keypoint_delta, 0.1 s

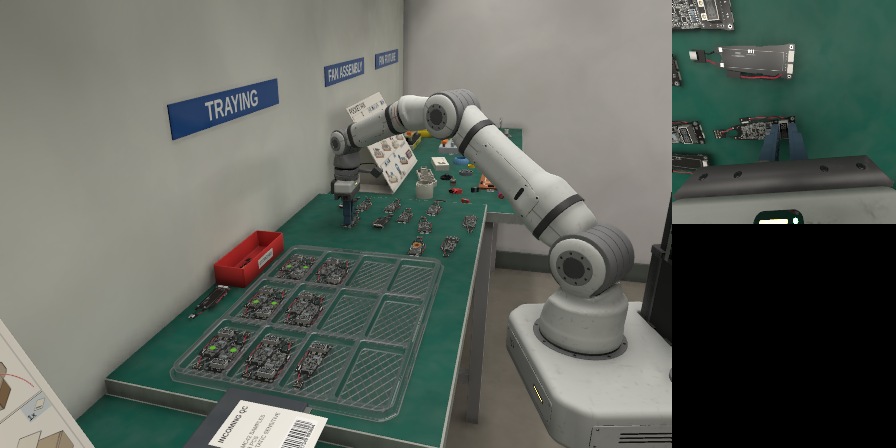R 18 516 1400, 0 100 0, -27 0 -96, 12. Base. Camera 1410, -1 35 94, 100 3 0

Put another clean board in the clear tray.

R500490500499500496501501504 B500500500
